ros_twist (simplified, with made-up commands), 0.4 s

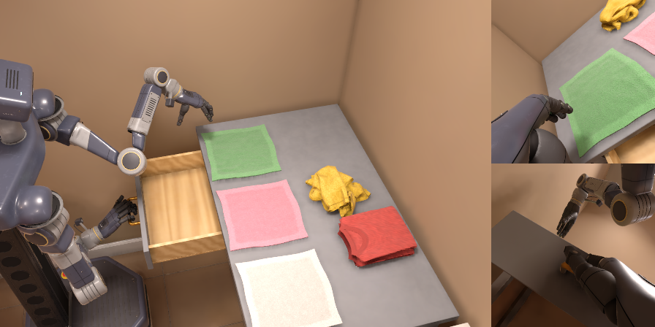R 283 95 688, 88 28 -40, 37 13 92, 0, tips 64 95 80, 23 80 105, 4 84 111, -13 79 106, -32 68 91. L 566 259 962, 0 0 -100, -100 1 0, 96, tips 15 12 123, 21 -106 124, 4 -106 125, -13 -107 122, -28 -104 102. Base. Camera 418 -1110 2180, 17 66 -73, 97 -24 0

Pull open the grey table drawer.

right_twist: {linear: {x: 0.010, y: 0.000, z: 0.018}, angular: {x: 0.00, y: 0.00, z: 0.00}}
right_gripper: {position: 0.000}
right_thumb: {thumb_x: 0.000, thumb_y: 0.000, thumb_z: 0.000}
right_index: {index_x: 0.001, index_y: 0.003, index_z: -0.001}
right_middle: {middle_x: 0.000, middle_y: 0.000, middle_z: 0.000}
right_ring: {ring_x: 0.000, ring_y: 0.000, ring_z: 0.000}
right_little: {little_x: -0.003, little_y: 0.001, little_z: 0.000}
left_twist: {linear: {x: 0.000, y: 0.000, z: 0.000}, angular: {x: 0.00, y: 0.00, z: 0.00}}
left_gripper: {position: 0.096}
left_thumb: {thumb_x: 0.000, thumb_y: 0.000, thumb_z: 0.000}
left_index: {index_x: 0.000, index_y: 0.000, index_z: 0.000}
left_middle: {middle_x: 0.000, middle_y: 0.000, middle_z: 0.000}
left_ring: {ring_x: 0.000, ring_y: 0.000, ring_z: 0.000}
left_little: {little_x: 0.000, little_y: 0.000, little_z: 0.000}
cmd_vel: {linear: {x: 0.000, y: 0.000}, angular: {z: 0.000}}
